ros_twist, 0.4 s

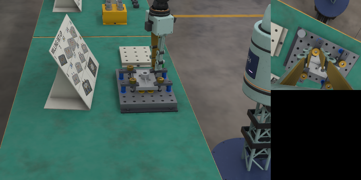R 606 40 97, -1 0 -100, -30 95 0, 28. Camera 902 1644 904, -11 -86 -50, -99 11 3

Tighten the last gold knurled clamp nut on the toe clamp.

twist: {linear: {x: 0.000, y: 0.000, z: 0.000}, angular: {x: 0.00, y: 0.00, z: 0.00}}
gripper: {position: 0.043}
